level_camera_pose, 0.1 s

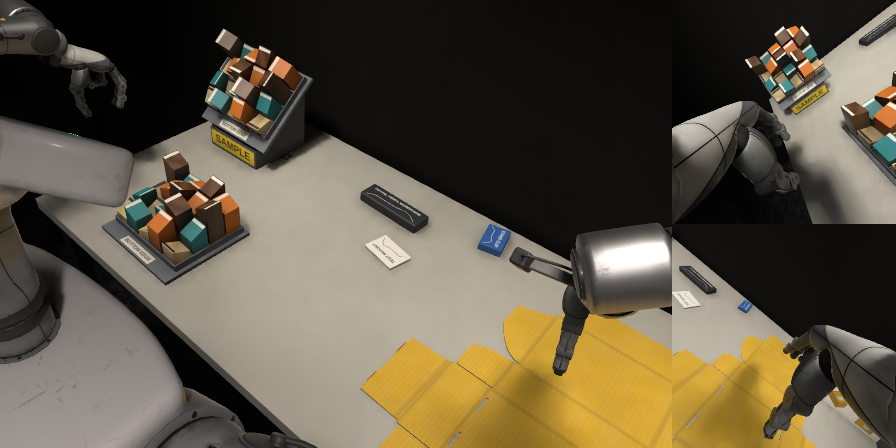R 329 566 466, 0 100 0, 60 0 80, 104, tips 9 -10 133, 25 112 135, 6 113 135, -11 113 131. L -469 630 1092, 0 100 0, -67 0 -75, 52, tips 13 -16 134, 26 -85 136, 6 -84 136, -11 -44 71. Base. Camera 830, 3 65 76, 100 -5 0
R582642367500600500560500580104t500500500i500500500m500500500r500500500 L383658523500600500433500425052t500500500i500500500m500500500r500500500 B500500500

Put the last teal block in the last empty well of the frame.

done
